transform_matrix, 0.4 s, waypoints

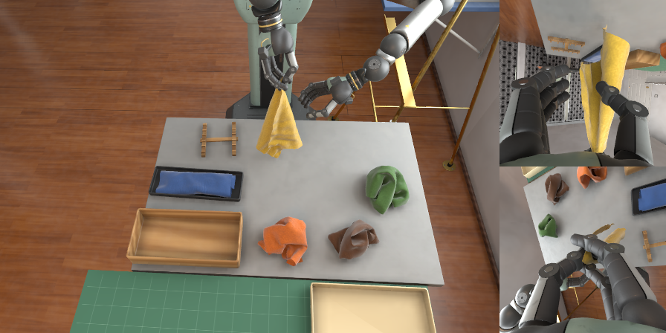R 651 34 1154, 38 25 -89, -15 -94 -32, 0, tips 0 2 142, 23 -7 143, 0 14 150, -23 -8 143. L 563 122 958, 22 -83 -51, 97 26 1, 39, tips 0 29 145, 23 -28 146, 0 -27 147, -23 -28 147. Base. Camera 1381 -3 1870, -54 -5 -84, -4 100 -4
right matrix: 0.914 -0.149 0.379 0.651 -0.255 -0.935 0.247 0.034 0.317 -0.322 -0.892 1.154; gripper: 0.000; thumb: 0.000 0.002 0.142; index: 0.023 -0.007 0.143; middle: 0.000 0.014 0.150; ring: -0.023 -0.008 0.143
left matrix: -0.122 0.967 0.224 0.563 0.491 0.255 -0.833 0.122 -0.863 0.008 -0.506 0.958; gripper: 0.039; thumb: 0.000 0.029 0.145; index: 0.023 -0.028 0.146; middle: 0.000 -0.027 0.147; ring: -0.023 -0.028 0.147
base: 0.000 0.000 0.000

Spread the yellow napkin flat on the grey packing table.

right thumb: 0.000 0.012 0.136; index: 0.023 -0.007 0.142; middle: 0.000 -0.005 0.143; ring: -0.023 -0.008 0.142
left matrix: -0.122 0.967 0.224 0.566 0.491 0.255 -0.833 0.111 -0.863 0.008 -0.506 0.952; index: 0.023 -0.027 0.146; ring: -0.023 -0.027 0.147
